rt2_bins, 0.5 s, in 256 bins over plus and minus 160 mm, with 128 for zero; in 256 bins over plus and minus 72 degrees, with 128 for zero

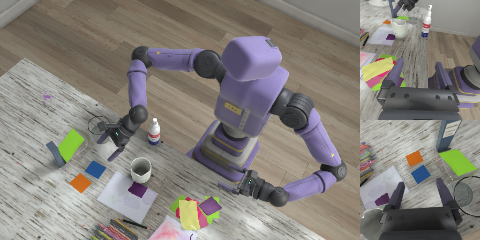R 440 -326 101, 68 -30 -67, -41 -91 0, 68. L 295 73 120, 3 -96 -26, -100 -3 0, 68. Camera 830 105 1214, -49 -22 -85, -53 84 9

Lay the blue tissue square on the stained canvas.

0 128 127 124 128 128 128 0 128 128 124 128 128 128 0
